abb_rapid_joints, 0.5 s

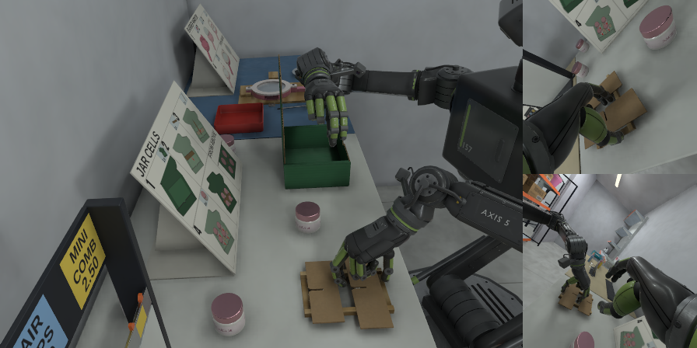R joints 86 40 -60 100 121 -45 -27, 468 9 1039, 12 64 -76, 13 75 65, 49, tips 15 15 124, 24 79 125, 6 79 125, -10 40 66, -21 39 60. L joints 103 56 -96 121 64 -74 55, 480 207 841, 3 13 -99, -98 21 0, 65, tips 15 -7 124, 24 -86 125, 6 -87 125, -10 -40 66, -21 -39 59. Torso joints 235. Base. Camera 749 700 1453, -15 -82 -56, -97 22 -7
T_ROB_R: MoveAbsJ [86.1,40.0,-60.2,99.7,120.7,-44.7,-26.7], vmax, fine, tool0;
T_ROB_R: g_MoveTo 49.3;
T_ROB_R: Set_thumb [14.9,14.7,124.4];
T_ROB_R: Set_index [23.8,79.1,125.5];
T_ROB_R: Set_middle [6.0,78.9,125.4];
T_ROB_R: Set_ring [-9.6,40.1,66.5];
T_ROB_R: Set_little [-21.5,39.0,60.0];
T_ROB_L: MoveAbsJ [102.6,56.4,-96.1,121.0,63.6,-73.5,54.6], vmax, fine, tool0;
T_ROB_L: g_MoveTo 64.9;
T_ROB_L: Set_thumb [15.2,-6.9,124.4];
T_ROB_L: Set_index [23.8,-86.3,125.4];
T_ROB_L: Set_middle [5.8,-87.2,125.4];
T_ROB_L: Set_ring [-9.6,-40.0,65.6];
T_ROB_L: Set_little [-21.0,-38.8,59.2];
Set_torso [235.1];
Set_base [0.0,0.0,0.0];

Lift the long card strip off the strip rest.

T_ROB_R: g_MoveTo 49.4;
T_ROB_R: Set_thumb [15.1,14.5,124.4];
T_ROB_R: Set_index [23.8,79.3,125.5];
T_ROB_R: Set_middle [6.0,79.1,125.5];
T_ROB_R: Set_ring [-9.8,40.3,66.2];
T_ROB_R: Set_little [-21.3,39.0,60.1];
T_ROB_L: MoveAbsJ [102.6,56.4,-96.1,121.0,63.5,-73.5,54.6], vmax, fine, tool0;
T_ROB_L: g_MoveTo 51.1;
T_ROB_L: Set_thumb [15.3,-14.1,124.4];
T_ROB_L: Set_index [23.7,-77.8,125.5];
T_ROB_L: Set_middle [5.8,-78.7,125.4];
T_ROB_L: Set_ring [-9.7,-40.2,66.2];
T_ROB_L: Set_little [-20.9,-38.8,59.1];
Set_base [0.2,0.1,0.0];
